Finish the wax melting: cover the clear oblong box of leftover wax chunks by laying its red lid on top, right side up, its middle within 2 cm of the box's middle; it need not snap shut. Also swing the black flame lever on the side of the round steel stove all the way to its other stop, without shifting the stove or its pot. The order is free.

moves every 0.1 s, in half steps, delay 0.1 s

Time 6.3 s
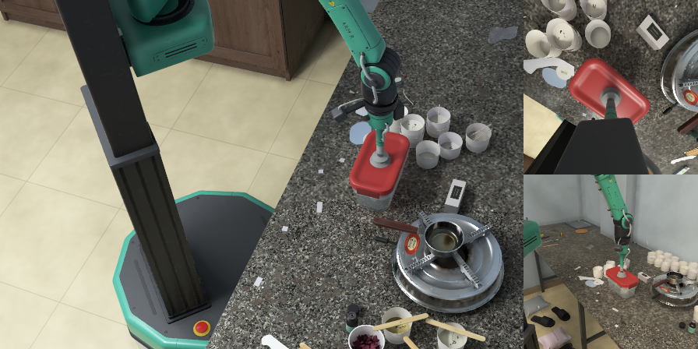C550 R531830533500600500540500408000e491696549

R502524497
R501526498496502502530
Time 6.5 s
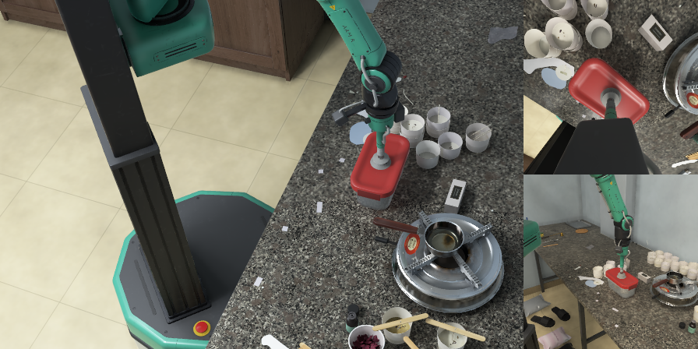C550 R532832533501600501540501408000e491698548

R502514501
hold
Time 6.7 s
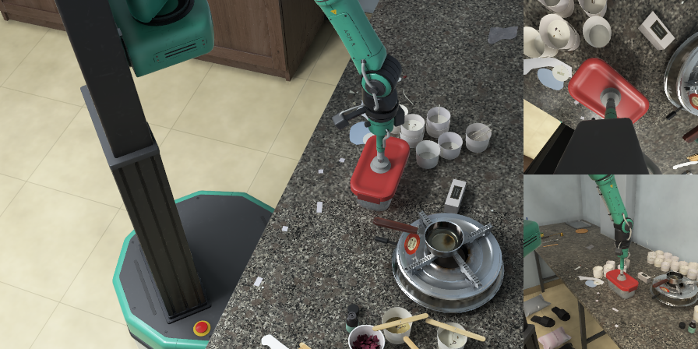C550 R531834533500600500540500408000e492700548

hold
hold
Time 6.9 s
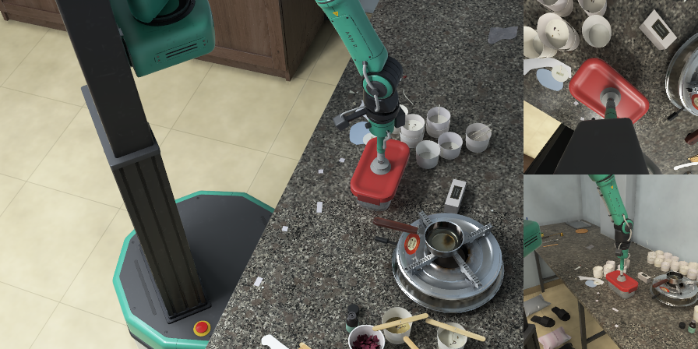C550 R532835533499600500540500408040e492700548

hold
hold
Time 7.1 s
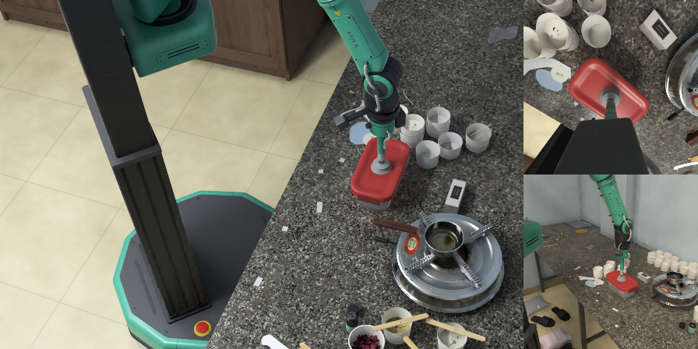C550 R532835533499600500539500408040e492700548

hold
hold
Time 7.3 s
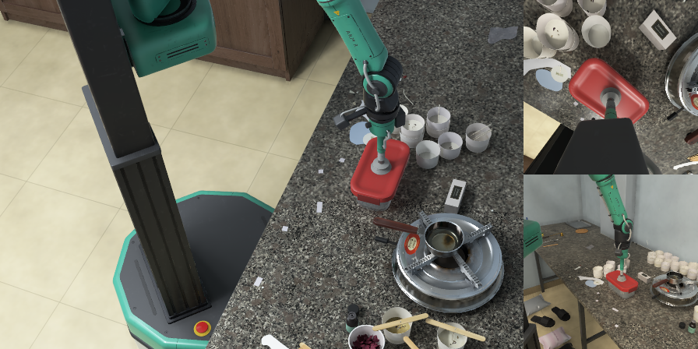C550 R532835533500600499539500408040e492700548

R498478499
R499454497501500498500
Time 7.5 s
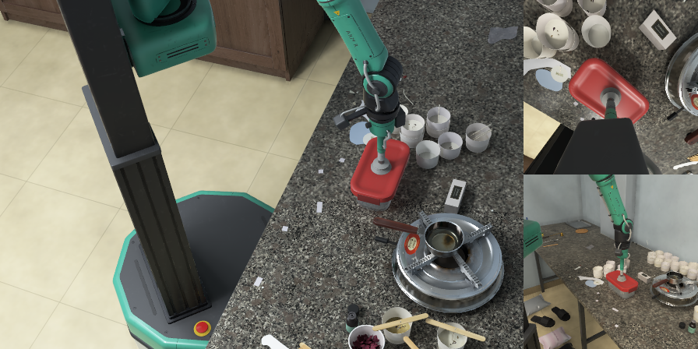C550 R532833533499600499539500408040e492698549

R494434491501502491500
R486428481500504486500
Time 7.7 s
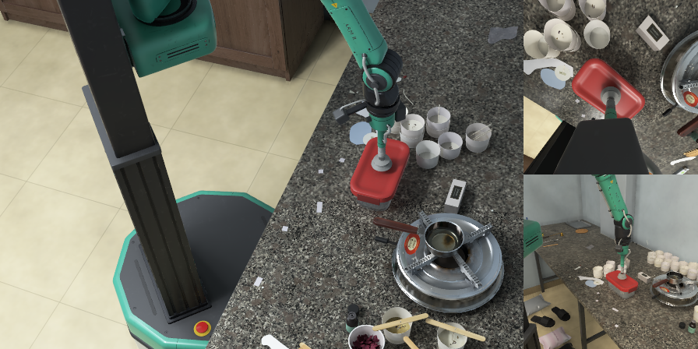C550 R532829532501600500539499408040e491696549

R474442462500506478500
R464464446501506472500
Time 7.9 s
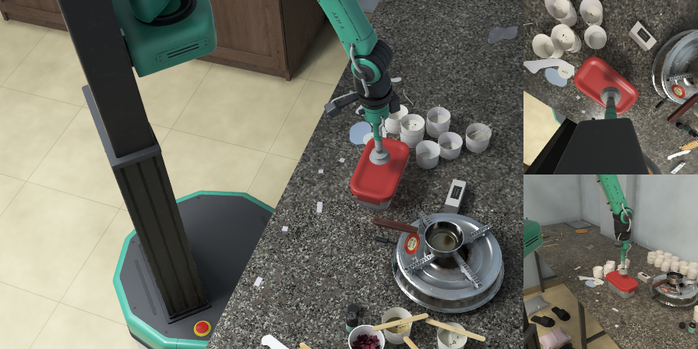C550 R530821529508600499538496407040e486688548

R459482438498506473500
R460496441496506476500
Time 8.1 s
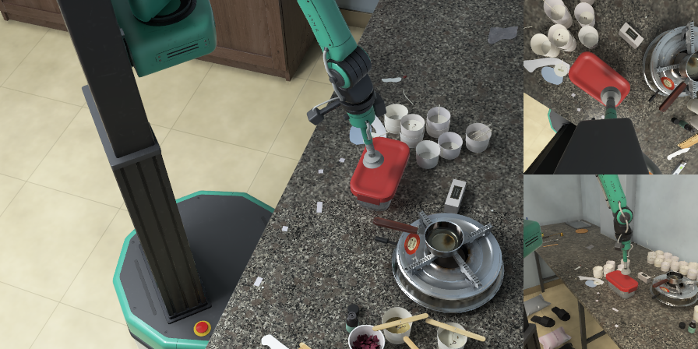C550 R525818521522598499534492406040e477682542

R464504446498506477500
R466508445498504477500
